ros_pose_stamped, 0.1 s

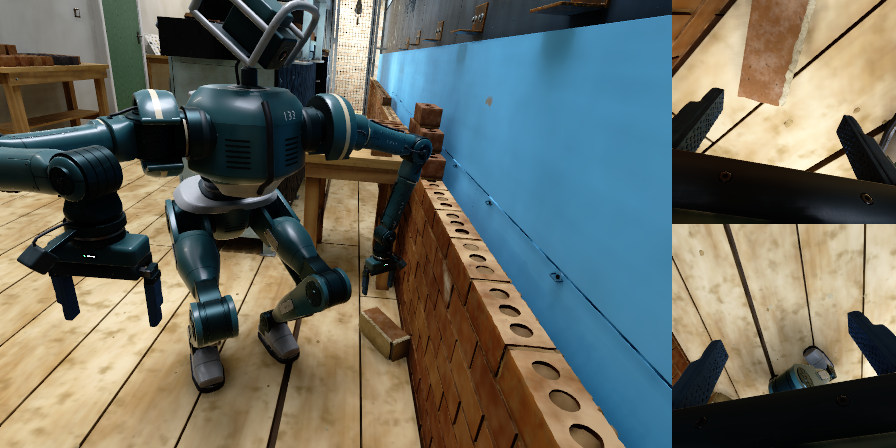R 402 -343 616, 0 0 -100, -54 -84 0, 110. L 49 461 228, 0 0 -100, 2 -100 0, 104. Base. Camera 946 -329 979, -77 50 -40, 52 85 7
right_pose: {position: {x: 0.4018, y: -0.3428, z: 0.6161}, orientation: {x: 0.959, y: -0.282, z: -0.002, w: 0.001}}
right_gripper: {position: 0.1100}
left_pose: {position: {x: 0.0487, y: 0.4605, z: 0.2278}, orientation: {x: 1.000, y: 0.009, z: 0.001, w: 0.001}}
left_gripper: {position: 0.1038}
base: {forward: 0.0000, left: 0.0000, turn_left: 0.000}

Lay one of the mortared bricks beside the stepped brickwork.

right_pose: {position: {x: 0.4018, y: -0.3428, z: 0.6160}, orientation: {x: 0.959, y: -0.282, z: -0.002, w: 0.001}}
left_pose: {position: {x: 0.0375, y: 0.4732, z: 0.1998}, orientation: {x: 1.000, y: -0.004, z: 0.002, w: -0.003}}
base: {forward: 0.0000, left: 0.0001, turn_left: 0.000}
